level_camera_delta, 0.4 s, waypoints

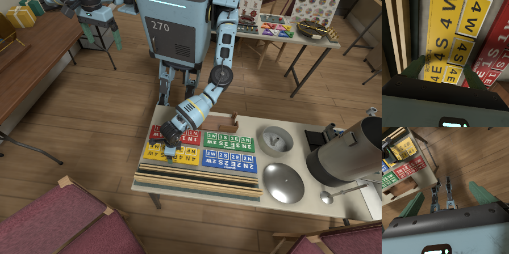R -304 384 636, 0 100 0, -95 0 30, 110. L -43 806 385, 0 100 3, 12 -3 99, 93. Base. Camera 833, 5 83 56, 100 -6 0

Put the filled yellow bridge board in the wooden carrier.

R500500500500500500500 L509447508513500498497 B500500500
